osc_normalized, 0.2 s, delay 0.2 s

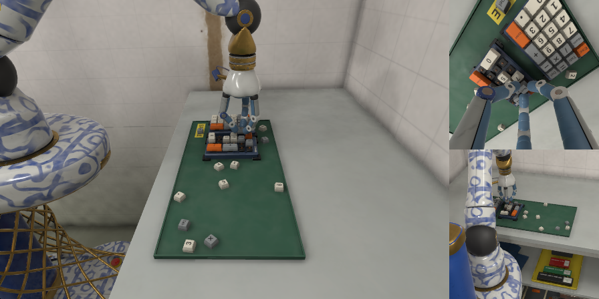R 572 97 60, -1 -1 -100, 97 26 -1, 15, tips 0 -16 147, 13 7 147, -13 7 147. Base. Camera 554 -497 372, -4 84 -54, 100 3 -3

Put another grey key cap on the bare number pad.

[0.002, 0.003, -0.011, 0.000, 0.000, 0.000, 0.99, 0.000, 0.000, 0.000, 0.000, 0.000, 0.000, 0.000, 0.000, 0.000, 0.000, 0.000, 0.000]
